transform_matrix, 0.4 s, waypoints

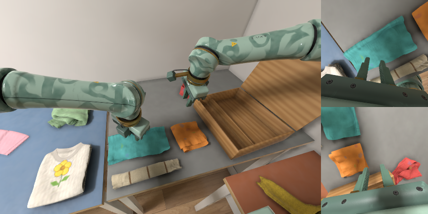R 517 -220 151, 23 1 -97, 97 3 23, 30. L 442 12 99, 15 4 -99, -71 -69 -14, 27. Base. Head -14 46. Camera 174 -20 503, 68 -17 -72, -25 -97 0
right matrix: -0.027 0.973 0.227 0.517 1.000 0.026 0.007 -0.220 0.001 0.227 -0.974 0.151; gripper: 0.030
left matrix: 0.686 -0.711 0.154 0.442 -0.723 -0.690 0.037 0.012 0.080 -0.137 -0.987 0.099; gripper: 0.027
base: 0.000 0.000 0.000
head: -0.251 0.798

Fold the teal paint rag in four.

right matrix: -0.004 0.981 0.192 0.581 1.000 0.004 -0.003 -0.274 -0.004 0.192 -0.981 0.161
left matrix: 0.935 -0.349 0.064 0.464 -0.354 -0.932 0.080 -0.060 0.032 -0.098 -0.995 0.091
head: -0.248 0.799
